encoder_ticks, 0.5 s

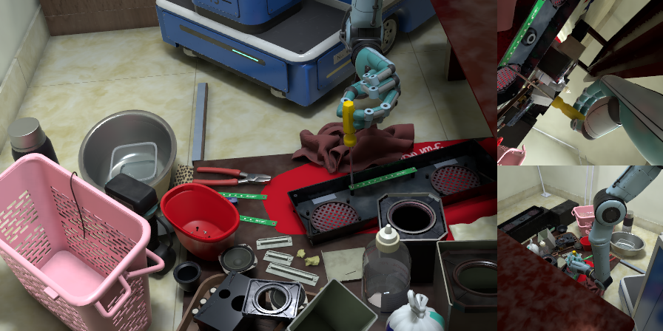R joints -86 81 51 54 44 -93 -88, 500 528 228, 100 8 1, -7 100 -4, 17, tips 18 39 148, 28 73 149, 7 73 149, -12 51 66, -26 49 61. Camera 1322 1165 1002, -50 -58 -65, -70 71 -10
1075,2968,2633,2657,2553,986,1046,17,18,39,148,28,73,149,7,73,149,-12,51,66,-26,49,61

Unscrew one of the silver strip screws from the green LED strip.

1036,2982,2599,2630,2697,1022,1021,2,22,70,135,26,56,143,7,60,143,-12,52,66,-25,49,62
